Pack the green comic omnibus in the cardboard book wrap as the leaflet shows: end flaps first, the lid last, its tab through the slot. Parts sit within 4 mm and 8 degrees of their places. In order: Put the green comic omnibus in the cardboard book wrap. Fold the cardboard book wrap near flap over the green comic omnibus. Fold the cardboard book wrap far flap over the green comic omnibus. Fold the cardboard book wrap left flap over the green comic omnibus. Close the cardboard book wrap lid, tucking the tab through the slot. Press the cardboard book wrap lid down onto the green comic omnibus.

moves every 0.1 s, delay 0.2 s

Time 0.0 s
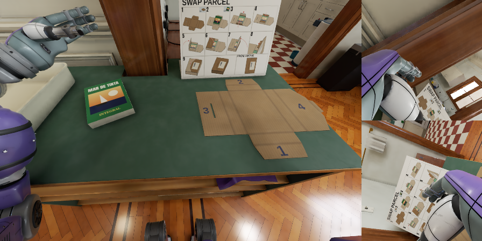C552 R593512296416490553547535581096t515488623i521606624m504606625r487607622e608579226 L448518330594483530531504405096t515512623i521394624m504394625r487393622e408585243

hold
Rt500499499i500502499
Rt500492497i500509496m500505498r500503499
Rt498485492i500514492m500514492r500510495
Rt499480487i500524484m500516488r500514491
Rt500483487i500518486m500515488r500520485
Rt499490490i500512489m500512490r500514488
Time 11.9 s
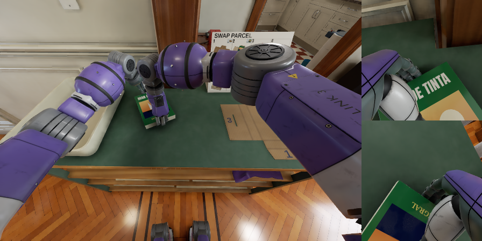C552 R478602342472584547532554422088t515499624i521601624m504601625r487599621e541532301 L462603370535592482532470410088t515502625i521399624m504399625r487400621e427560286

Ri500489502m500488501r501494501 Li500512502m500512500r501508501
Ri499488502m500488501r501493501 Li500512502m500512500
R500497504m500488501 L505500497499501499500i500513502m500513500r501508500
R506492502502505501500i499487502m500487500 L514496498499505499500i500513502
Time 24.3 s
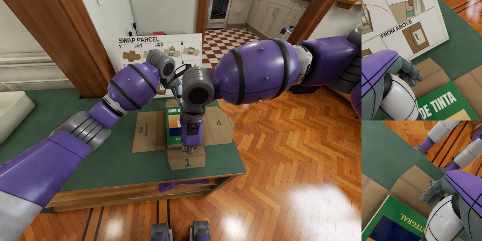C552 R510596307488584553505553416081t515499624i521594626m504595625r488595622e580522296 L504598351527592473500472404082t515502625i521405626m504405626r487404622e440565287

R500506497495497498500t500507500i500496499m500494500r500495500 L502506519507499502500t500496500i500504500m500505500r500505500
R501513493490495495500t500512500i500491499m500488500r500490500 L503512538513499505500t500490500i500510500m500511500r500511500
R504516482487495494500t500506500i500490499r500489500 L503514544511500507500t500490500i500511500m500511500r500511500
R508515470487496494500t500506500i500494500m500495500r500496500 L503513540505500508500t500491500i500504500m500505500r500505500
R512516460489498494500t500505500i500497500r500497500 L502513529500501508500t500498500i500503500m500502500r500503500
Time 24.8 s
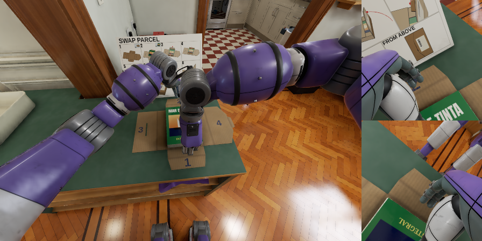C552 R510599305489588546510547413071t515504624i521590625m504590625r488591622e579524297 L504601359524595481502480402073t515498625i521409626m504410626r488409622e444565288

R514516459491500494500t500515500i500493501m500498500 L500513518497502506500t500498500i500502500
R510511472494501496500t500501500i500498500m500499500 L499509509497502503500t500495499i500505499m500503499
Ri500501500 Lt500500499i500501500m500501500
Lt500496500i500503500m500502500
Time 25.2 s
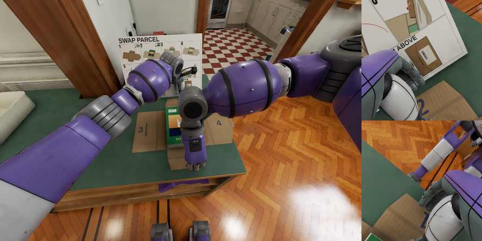C552 R515607288496595530517530406051t515516624i521581625m504583625r488584622e578530297 L504607372514597481501481402059t515490625i521417626m504416626r488416622e459555293

Ri500502500 Lt500502500i500499500m500499500
R500502500 L500502499i500499500
R500511502499499501500e497502501 L500511498500500501500
R500519504e496508501 L500520497e500504498
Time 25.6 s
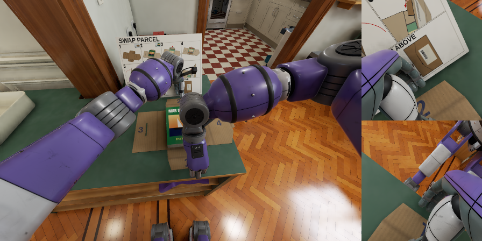C552 R516607287497596529516529406057t515511624i521583625m504583625r488584622e578530297 L504607372513597481501480402055t515488624i521419625m504418625r488417622e459556293

R499515508 L500516495500501501500e496503499
R499506511 L499506493e490503499
R499502511 L500502492
R499502508 L500502495
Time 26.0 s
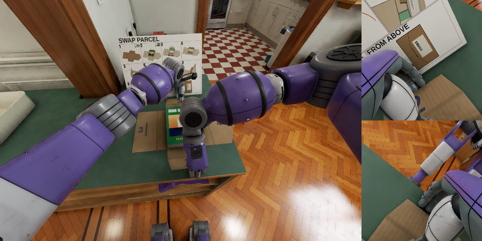C552 R516612289496596528517528405058t515511624i521585625m504583625r488584622e577532297 L504613371512597481500481402057t515489624i521417625m504417625r488417622e457557292

Ri501497500 L500503497m500504500
Rm500496500 L500503498m500506500
Ri501496501m500495501 Lm500507500
Rm500494501 Lm501509500
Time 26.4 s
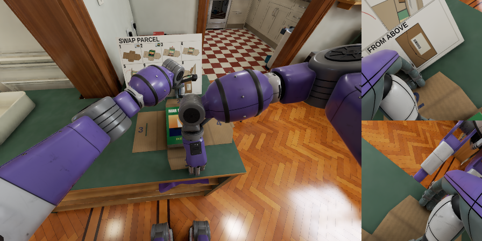C552 R515612291496596527517527405060t515510624i521585625m504587625r488584622e577532298 L504612370512598482500482402060t515489624i521417625m504412625r488417622e455558292

R500502504i500495501m500493501 L500502498m501510500
R500499506 L500499496m501511500
R499494508501500500500i500495500m499492500 L501495494
R499490510 L502491493m500514499
R499488512i501492499m500489498 L502488491m500517498
R499488512i500495499m500486498 L502489490m501519497
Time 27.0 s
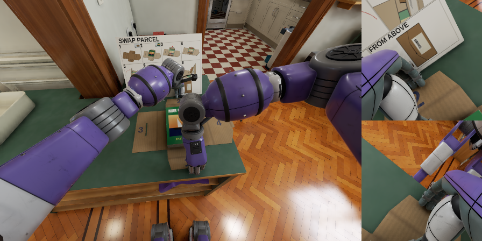C552 R515610291496597525517526405062t515510624i521587626m504589627r488584622e577531297 L504611368512598482501482402061t515489624i521417625m504409627r488417622e453558292

R499489509501501500500i500502499m501481497 L502492492498499500500m501522496
R500491501499502499500i500504500m501478497 L502494500500497500500m501525496
R502494492498504498500m501476496 L499497508502496500500m501527495
R508502488498503498500m501477496 L487504511503497500500m501525495
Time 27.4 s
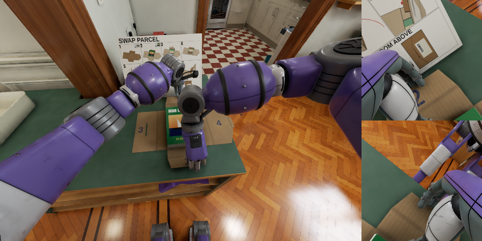C552 R515606293497597525517525405062t515510624i521581625m503594626r488584622e577529298 L504606367512598483501483402062t515490624i521417625m504407626r488417622e452558292

R514508489m501483496 L477510510503499500500m500519495
R511507492m500505501 L480508507m499495501
Rm500512503 Lm499486504
R500500499m500513503 Lm500485504
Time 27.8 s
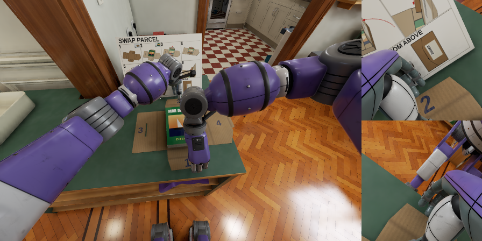C552 R519607289500598522515522404051t515510624i521583625m504569622r488584622e580530296 L498608371512599488504487401049t515490624i521417625m505434621r488417622e449559291

Lm500491502
hold
R500500500
R497505500501500499500 L506504502497500500500
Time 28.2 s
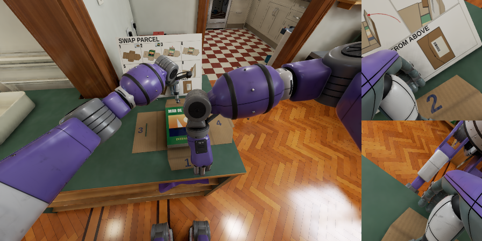C552 R520607288500597522514522404057t515510624i521583625m504583625r488584622e580530296 L498608372512599488504487401057t515489624i521417625m504418625r488417622e449559291

R491513499503500497500 L516512503492500500500
R488517501504500496500 L521516502490500500500e541480506
R491511506 L514510496493500500500e522487504
R496503509 L504502492497500500500e499499501
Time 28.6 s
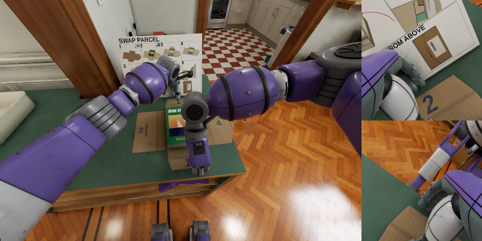C552 R517611288502597525515524404057t515510624i521583625m504583625r488584622e575533298 L502611372513597480504480402057t515489624i521417625m504418625r488417622e460554293

R498501507501500500500 L500501492
hold
R500502504m499497501
Ri499499500m499496501 Lm500506500
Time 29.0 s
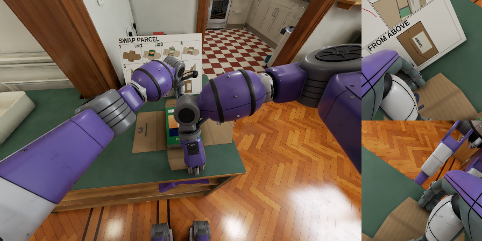C552 R516612290504597526516525404060t515510624i521584625m505586625r488584622e573533299 L504612370512597477504476403059t515489624i521417625m504413626r488417622e459554294

Rm499495501 L500503497
R499502506i499498500m499494501 L500503495498500500500m500507499
R499501508 L501502494m500508499
R499497509m499492500 L501499493m500511499
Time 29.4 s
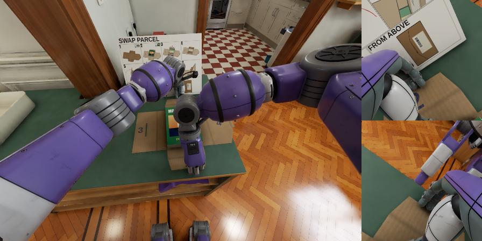C552 R516612290504597525516524404060t515510624i521584625m504586625r488584622e573533299 L504612370512597477504476403060t515490624i521417625m504412626r488417622e458554293

R499494509502500501500i501500500m499490500 L501494493498500500500m500513499
R499490510m499487499 L501490491m501516498
R498489510m500483498 L501490490m501519498
R498493508m501479498 Lm501522497
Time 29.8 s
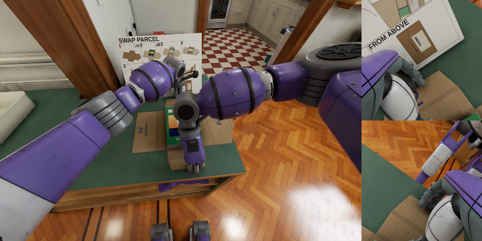C552 R516610292503597525516524404063t515510624i521583625m503594627r488584622e574531298 L504610368512596476504475403063t515490624i521417625m503407626r488417622e456554293

Rm501475497 L501501494m500526497
R499499506m501473496 Lm500529496
Rm501471495 Lm500531495
Rm501468494 Lm501533494
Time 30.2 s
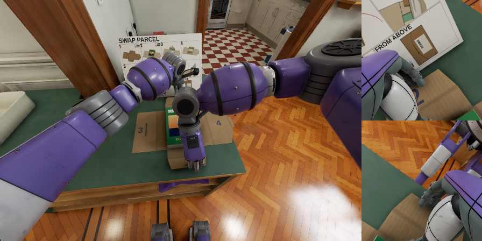C552 R515608293503597525517524404064t515510624i521583625m503596626r488584622e573531299 L504607367512597477504476403064t515490624i521417625m504405626r488417622e454554293

Rm501467493 Lm501534493
Rm501466493 Lm501536492
Rm501464492 Lm501537492
Rm501463491 Lm500538491
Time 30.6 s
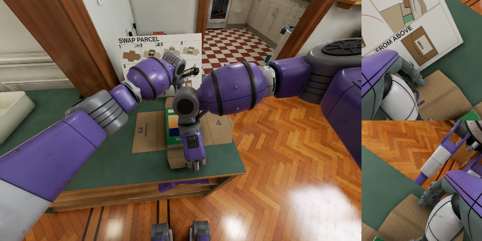C552 R515608293503597524517523404063t515510624i521583625m503594626r488584622e573531299 L504607367512597477504477403063t515490624i521417625m504407625r488417622e454554293

Rm501462490 Lm500535491
Rm501462490
hold
hold
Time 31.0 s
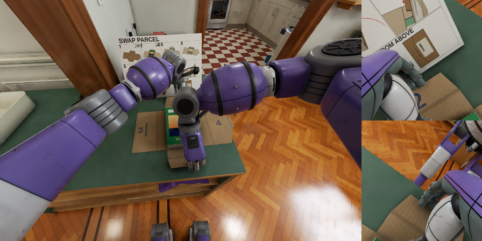C552 R515608293503597524517523404062t515510624i521583625m503590625r488584622e573531299 L504605368512597479504478402058t515490624i521417625m504415624r488417622e454554294

Rm501489497 Lm500505502
Rm500516506 Lm500491508
Rm500520507 Lm499484511
Rm499520505 Lm499479512
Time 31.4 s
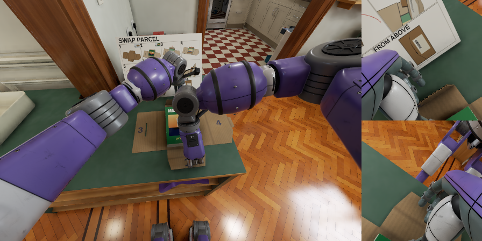C552 R515608295503597526516525405045t515510624i521583625m504556617r488584622e573531298 L505607366512596476504475403041t515490624i521417625m505450612r488417622e454554293

Rm500512503 Lm499475512
Lm499471512
Lm500468512
Rm500501500 Lm500466511
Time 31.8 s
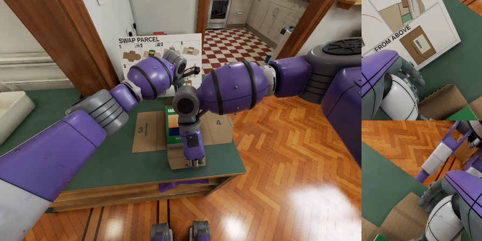C552 R515608295503596527516526405057t515510624i521583625m504582625r488584622e574530299 L505606366512596476504475403043t515489624i521417625m504445615r488417622e454554294

Lm500468511
Lm500467509
Lm500479503
hold
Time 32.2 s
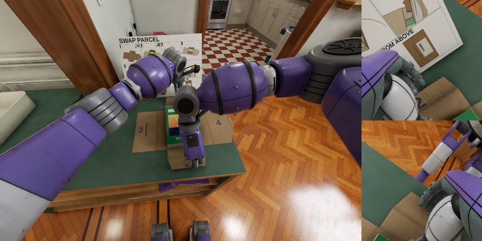C552 R515608295503596527516526405058t515510624i521583625m504583625r488584622e574530299 L504607366511596476504475403059t515489624i521414625m504417625r487414622e454555293

Lm500503500
Lm500514499
Lm500516498
Lm500514498
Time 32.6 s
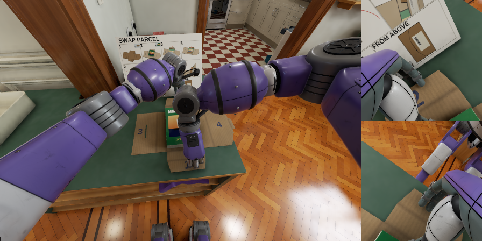C552 R515608295503596527516526405058t515510624i521583625m504583625r488584622e574530299 L505608366512596475504474403065t515490624i521417625m504403627r487417622e454555293

Lm500514498
Lm500514499r500498500
Lm500511499
Li500498500m500510499
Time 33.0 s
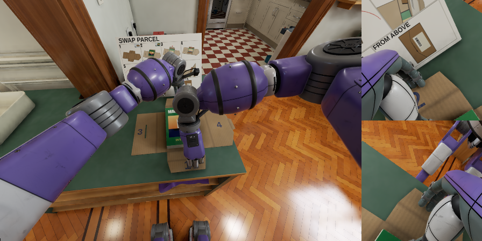C552 R515608295503596527516526405058t515510624i521583625m504583625r488584622e574530299 L505607366512596475504475403059t515490624i521418625m504414625r488418622e454555293

R500500494499500501500 L500496498499500500500m500511499
R500499481496500503500 L498485495
R501498472495500504500e509501497 L497480488498500499500i501496500m500511499r500497500
R501500470496501503500e505500498 L497488475497499498500r500499500
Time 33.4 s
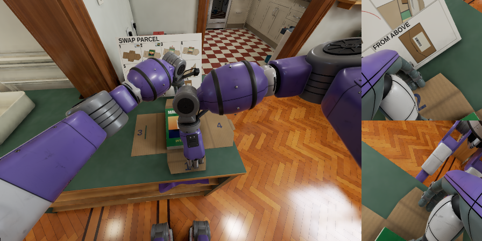C552 R515608293502597526516525404058t515510624i521583625m504583625r488584622e575531298 L505606365512596475504474403056t515490624i521420625m504416625r488417622e453554293

R499503473e502503499 L498503465i500498500r500501500
R499505477499501500500 L499518464497499500500i500501500m499502499r500501500
R499504483 L500522471m499499500
R500503490 L501516481497500500500i500501500m499497500
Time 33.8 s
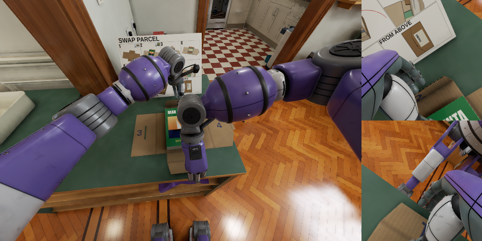C552 R515608281499598521514521403058t515510624i521583625m504583625r488584622e576532298 L504603355514595473504472404054t515490624i521416625m504425624r488416622e443560290

R499502496 L500507488m500496501
R499502498500501500500 L501503491m500496501
R500501498 L501503493m500498501e496500499
Lm500500501
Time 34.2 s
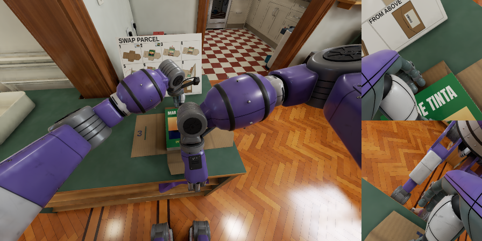C552 R515609277499598521514521403058t515510624i521583625m504583625r488584622e576533298 L504608348514595471505470405056t515489624i521417625m503420624r488416622e441563289

L500502498
hold
hold
hold
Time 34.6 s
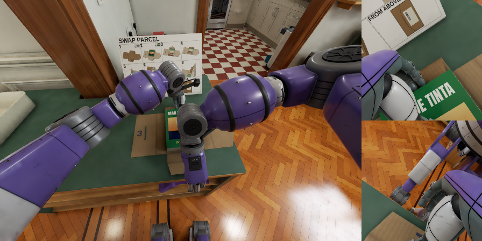C552 R515610277499598521513521403058t515510624i521583625m504583625r488584622e576533298 L504608346514595471505470405058t515489624i521417625m504416625r488416622e440563288

L501501497m501503501
L501500495
hold
L501501497m500503500
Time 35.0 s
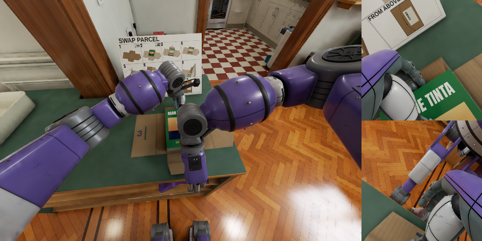C552 R515610277499598521513521403058t515510624i521583625m504583625r488584622e576533298 L504608346514595471505470405058t515489624i521416625m504416626r488416622e440563288

hold
Lm500503499
Li500502500
R500504501 L501501498
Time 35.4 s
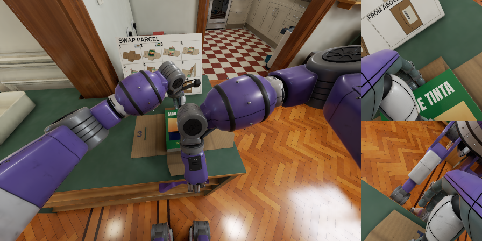C552 R515610277499598521513521403058t515510624i521583625m504583625r488584622e576533298 L504608345514595470505470405058t515489624i521416625m504417626r488416622e439563288

R500510503 L501500495i499502500
R499513504 L501500492
R499510504 L501500491m499502499
R499506502 L501500491500500500500
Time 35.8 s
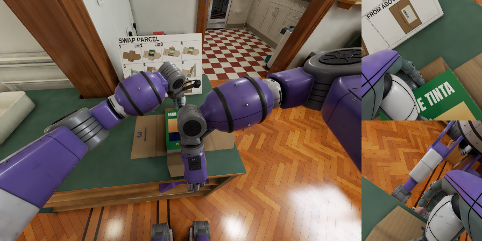C552 R515613278499598521513521403058t515510624i521583625m504583625r488584622e575535298 L504608343514595470505469405057t515489624i521417625m504417625r488416622e439564288

R500502501500500500500 L501500491i500501500m499502500
L501500492
L501501494
L500501496i501501500
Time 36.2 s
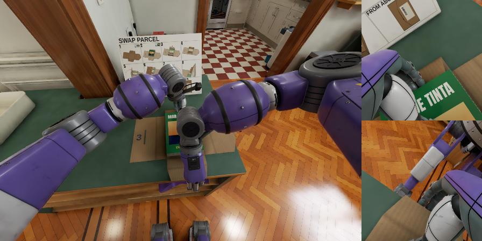C552 R514614279499598521513521403058t515510624i521584625m504583625r488584622e575536298 L505608340514595471505470405057t515489624i520417625m503417625r488416622e437565287

L500501497m501502500
Li501502500
Ri499499500
Li500502500
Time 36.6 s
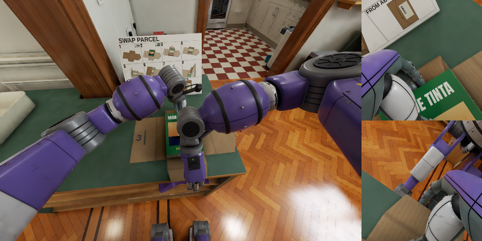C552 R514614279499598521513521403058t515510624i521584625m504584625r488584622e575536298 L505608339514595471505470405057t515489624i521417625m504417625r488416622e437565286

L501497500
L500492502
L500486506
Ri500498501 L499482511m500501500
L499484511i500499500
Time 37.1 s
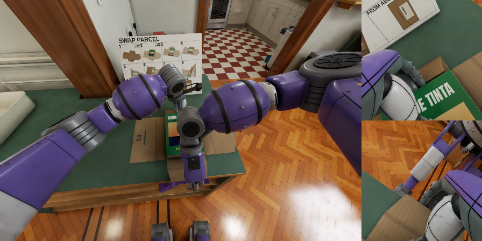C552 R514614279499598521513521403058t515510624i520584625m504584625r488584622e575536298 L505606339514595470505469405056t515489624i521418625m504418625r488416622e437564287

Ri501498500 Lm500499500
L500498502m500498500
hold
hold
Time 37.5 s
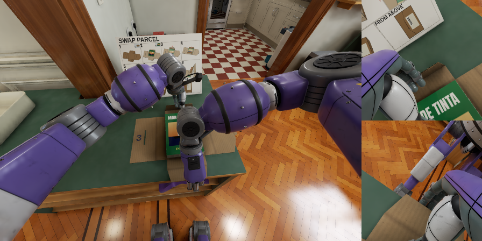C552 R514614279499598521513521403058t515510624i521583626m504583625r488584622e575536298 L504601342514594470505469405056t515490624i521418625m504419625r488417621e439561289

hold
hold
Ri500499500 L500508507
L500515515
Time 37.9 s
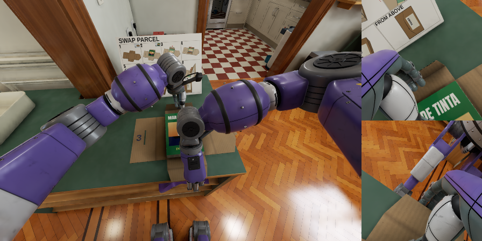C552 R514614279499598521513521403058t515510624i521583625m504583625r488584622e575536298 L504601343514595470505469405057t515490624i521418625m504417625r488417621e439561289

L500515521
L501510524
Ri499500500 L501509524
L501511521
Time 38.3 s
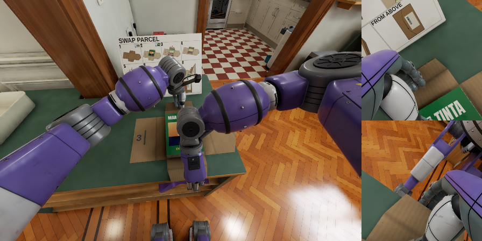C552 R514614279499598521513521403058t515510624i521583625m504583625r488584622e575536298 L504605349514594470505469405057t515490624i521418625m504418625r488417621e444561290

L501513517
L501513513
L501508507
Lm499498501
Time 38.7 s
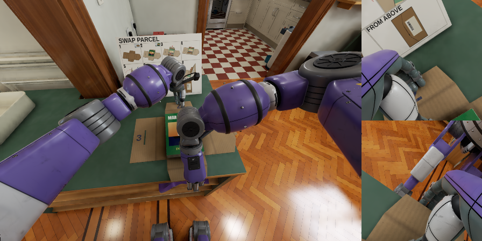C552 R514614279500598521513521403058t515510624i520583625m504583625r488584622e575536298 L505610357514594470505469405057t515490624i521418625m504418625r488417621e450559291

Ri501499500 L500501500
Lm499497501
hold
R500499499 L499503500
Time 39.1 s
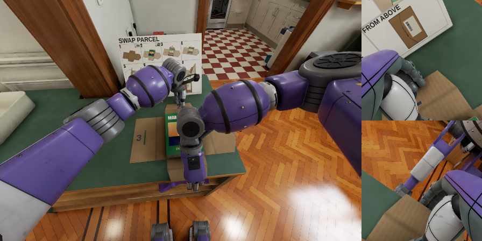C552 R514614279499598521513521403058t515510624i521583625m504583625r488584622e575536298 L505611358514595470505470405057t515490624i521418625m504418625r488417621e451559291

R500499498 L499505500m500497500
R500498500 L499505500
R500498503i500501500 L499505500
R499495506 Lm500495501
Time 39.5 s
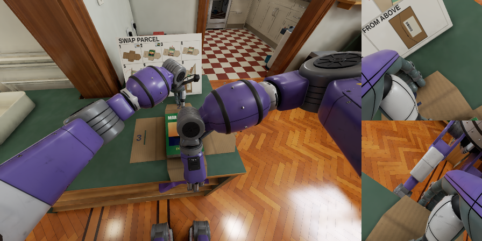C552 R514614278499598521513521403058t515510624i521582625m504583625r488584622e575536298 L505612359514595471504470405056t515490624i521418625m504419624r488417621e451560291

R499492507
R499489509 Lm500494502
R499487511i499498500 Li499499500
R499487511 Lm501493502
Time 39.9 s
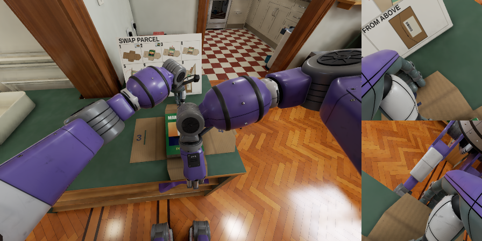C552 R514611281499598521513521403059t515510624i521585625m504584625r488585622e576534298 L505612359514595471505471405056t515490624i521418625m504419624r488417621e451560291

R499488512i499497500 L499505499r500499501
R499491512r500498499 Li500498500m501492502
R498493511i500496500 Lm500492502
R499497507r500499500 Li500499500m500491502r499498500
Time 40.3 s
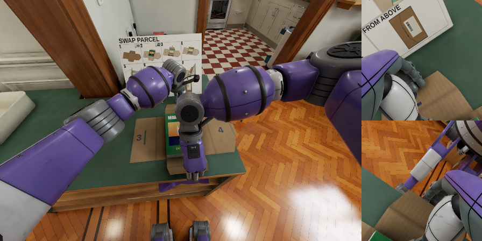C552 R514606285499598521513521403059t515510624i520585625m504583625r488584622e576531298 L505612359514595472505471404056t515490624i521417625m504419625r488417622e451560291

Ri500496500
Ri500496500 Li500501500m500491502
Li501501500m500490502
R500502499i501496500r500501500
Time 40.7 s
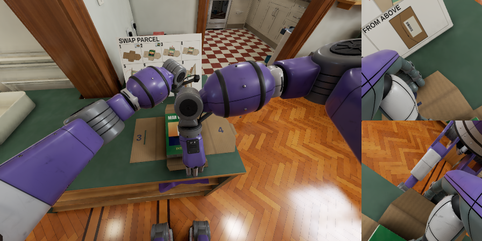C552 R514605287499598521513521403058t515510624i521584625m504583625r488583622e576530298 L505612359513595472505471404057t515490624i521417625m504419625r487417622e451560291

R501507491 Lm500489502
R502511481
R503511477e500504500
R503507479 Lm500488502
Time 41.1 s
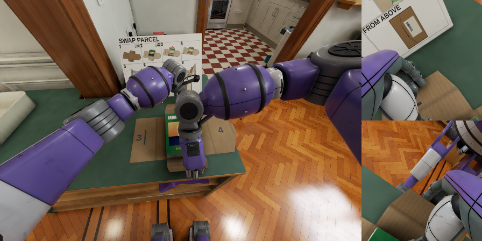C552 R514607283500598521513521403057t515510624i521581625m504583625r488584622e576532298 L505612359513595472505471405056t515490624i521417625m504419625r487417622e451560291

R502503488i500501500
Ri500502500 Lm500487502r500499500
Ri500503500
hold
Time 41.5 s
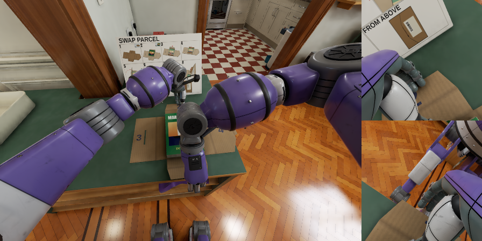C552 R515609277499598521513521403057t515510624i522581625m504583625r488584622e576532298 L505611359513595472505471405056t515490624i521417625m504419625r487416622e451560291

Lm500486502
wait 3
R501501502 Lm500485502
Lr501500500
R500500501
Lm500484502
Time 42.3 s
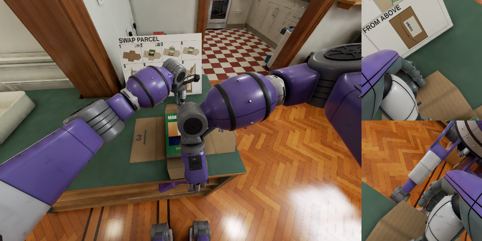C552 R515609277499598521513521403058t515510624i522583625m504583625r488584622e576532298 L505611359514595472505471405057t515490624i521417625m504419625r487416622e450560291

R500499502 L500506500
R500497505 L500507500r499500500
R499495508 Lm500483502
R499496510 L499507500
R499496511
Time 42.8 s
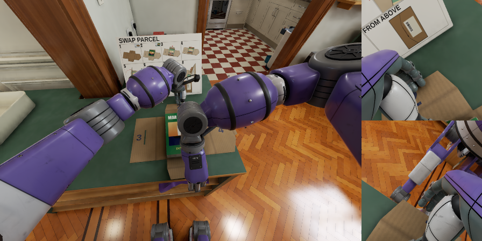C552 R515608278499598521513521403058t515510624i522583625m504583625r488584622e576531298 L505611359513595472505471404056t515490624i521417625m504419625r488416622e451560292

R499493513 Lm500482502
R498490513
R498490514m500496500
R498490515 Lm500481502
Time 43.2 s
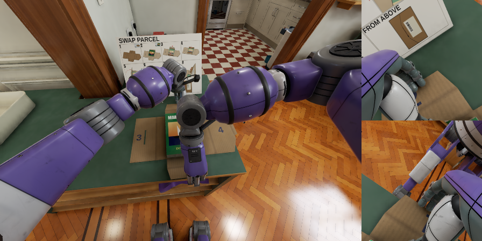C552 R514605282499598521513520403061t515510624i522584625m504587626r488584622e576530298 L505611359513595472505471404057t515490624i521417625m504418625r487416622e451560292

R499492515m500490499
R499494515m500489499
R498496515m500487498
R498498513m500485498 Lm500485502
